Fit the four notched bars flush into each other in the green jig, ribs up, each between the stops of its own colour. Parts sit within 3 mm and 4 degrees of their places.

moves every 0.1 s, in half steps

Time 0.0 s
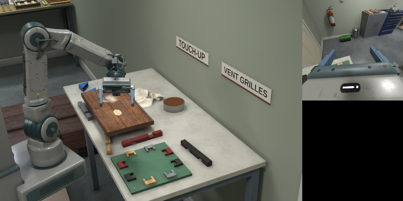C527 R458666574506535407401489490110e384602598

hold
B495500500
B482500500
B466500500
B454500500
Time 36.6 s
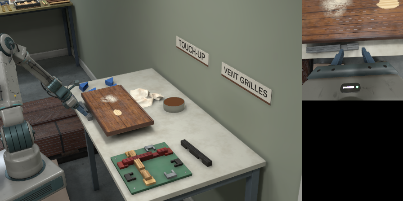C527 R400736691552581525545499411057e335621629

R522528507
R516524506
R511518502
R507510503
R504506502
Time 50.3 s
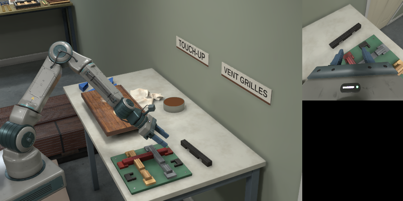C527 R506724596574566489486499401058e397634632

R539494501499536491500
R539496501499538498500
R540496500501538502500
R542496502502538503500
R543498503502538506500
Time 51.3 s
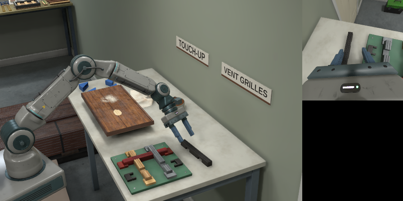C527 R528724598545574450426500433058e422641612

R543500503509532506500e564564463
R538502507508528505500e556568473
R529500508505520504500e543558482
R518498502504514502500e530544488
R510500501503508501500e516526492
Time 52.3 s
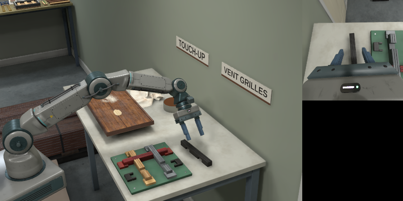C527 R536724600531579447413500450058e436658604

R502520499
R502542499
R501562497498498501500
R501568497
R502562499
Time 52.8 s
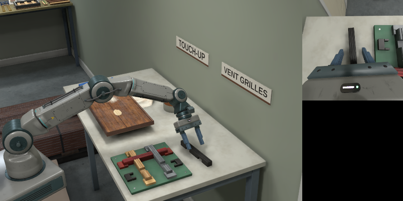C527 R537738599531579446414499449058e438663604

R502548499500500500484
R500532500
R500520500
R500510500
R500504500
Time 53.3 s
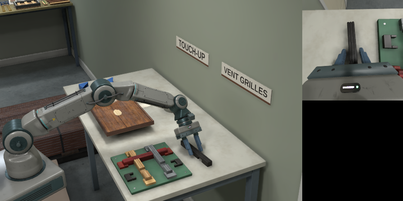C527 R537744599531579446414499449042e440667605

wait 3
R498500501500500500471
hold
R500500500
hold
R500488500500500500490
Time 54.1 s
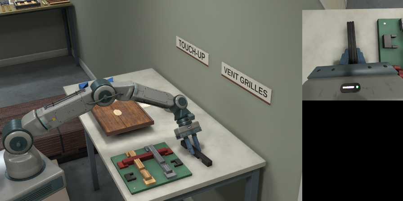C527 R537744599531579446414499449023e440667605

R500466500500500500490
R495442496
R487426492500496500500
R479428485500486500500
R471444481501474502500
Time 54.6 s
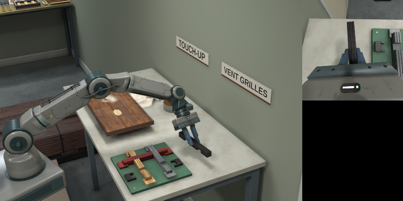C527 R534730598533579448416499445023e435655602

R466462477504466502500
R463474476505462504500
R459480474502462503500
R457486473502462503500
R455490474502464503500
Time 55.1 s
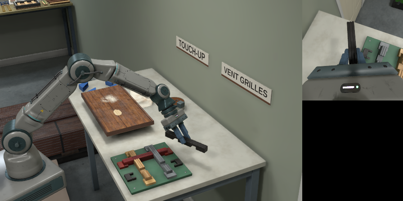C527 R524723591546581464440499420023e423632591

R455492472501464502500
R455494472501462502500
R454496473501462502500
R454498473501462502500
R455500474501462502500
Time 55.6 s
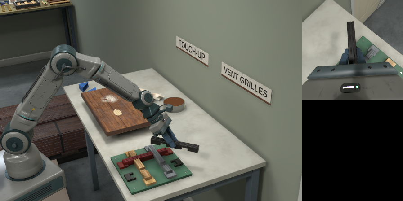C527 R512722583555582482471499404023e411620580

R455500472500464500500
R455502472502464499500
R454506473501462497500
R454510473499462498500
R455516474499462498500
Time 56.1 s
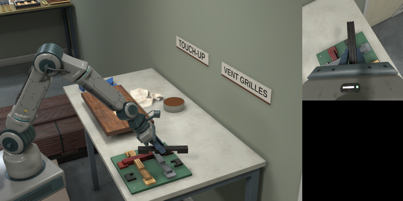C527 R500723576558581502506499400023e402615565

R458520475501462497500
R463526479502464499500
R471530485502468499500
R482530490501474497500
R491524497501482497500
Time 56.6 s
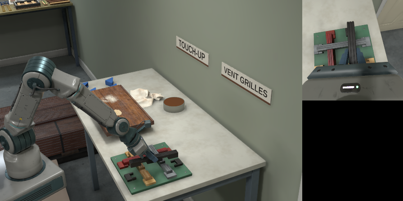C527 R491730571556580520536499407023e400619542

R497516502502490499500
hold
R500502500500498500500
hold
hold
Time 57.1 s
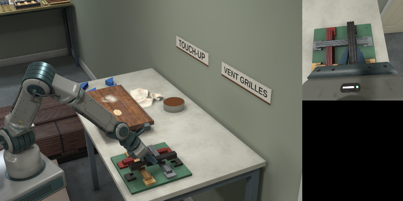C527 R491732571556580524541499409023e401621538

hold
hold
R499502498
R499508498502500499500
R498510497
R499510498
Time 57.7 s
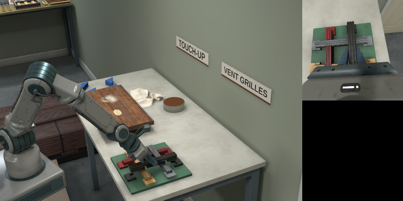C527 R491734570556579524541499409023e401621539

R499510498
R500510500
R500510500
R499510498
R500510500
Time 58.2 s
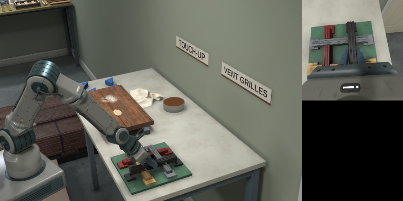C527 R491736570556579524541499409023e404622542

R500514500500500500500
R500516500
R499516498
R499516498
R499518498
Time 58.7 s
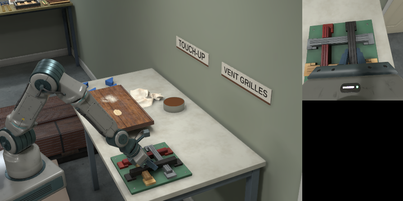C527 R491739570557578525541499409023e406622545

R500518500
R499518498
R499514498
R500514500
R500516500
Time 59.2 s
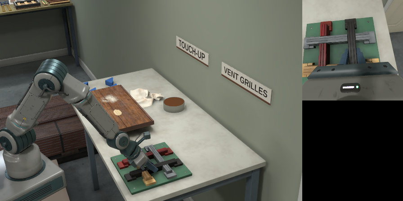C527 R491742570556579524541499409023e408623547

R500522500
R499526498
R499528498
hold
R503502501500500500500
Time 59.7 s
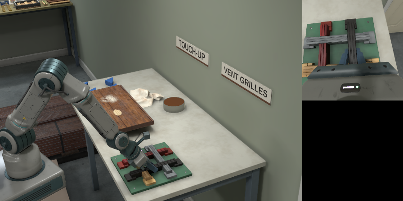C527 R491742570557579524541499409023e409623547

R502502499
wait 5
R500500500
hold
hold
hold
R500500500500500500528
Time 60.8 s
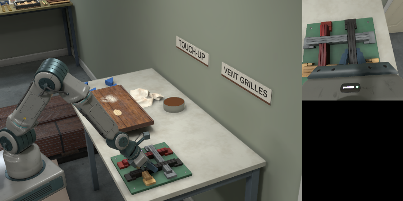C527 R491742570557578525541499409023e408622548

hold
hold
hold
hold
hold
R498480501499500503500
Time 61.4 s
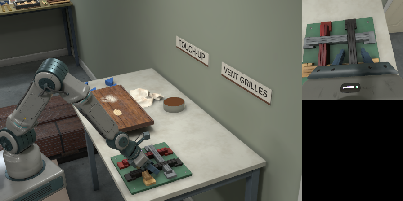C527 R491741570557579525541499409051e408622548

R498458501499500503506
R499436498
R500426500e439504413
R501426497e444508424
R498438501e456508447
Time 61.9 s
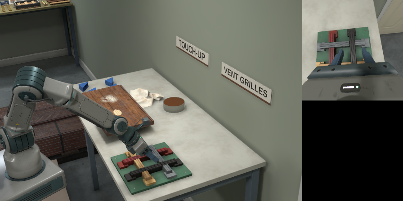C527 R491724570556579524540499408057e395622531

R500458504e472506468
R501478502
hold
hold
hold
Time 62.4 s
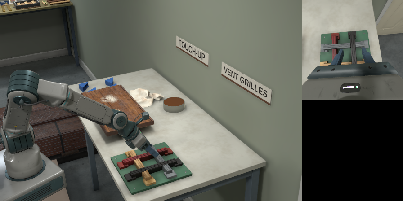C527 R491719570556579524540499409057e391623526

hold
hold
hold
hold
hold
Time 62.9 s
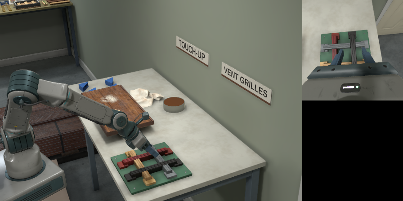C527 R491719570556579524540499409057e391623526

done
